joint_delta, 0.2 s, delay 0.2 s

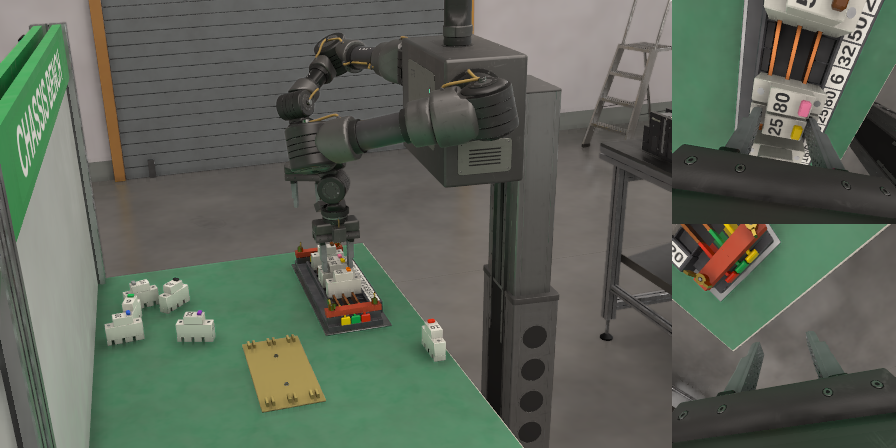R joints 91 70 -121 122 -64 -14 -110, 351 -441 142, 0 0 -100, 93 -37 0, 54. L joints 77 -22 -114 88 -71 -12 -65, 322 -112 86, 0 0 -100, -100 -7 0, 54. Torso joints 918. Base. Camera 601 1718 895, -14 -92 -35, -99 17 -4

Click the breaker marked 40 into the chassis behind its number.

L511501511512491506510500 B500500500
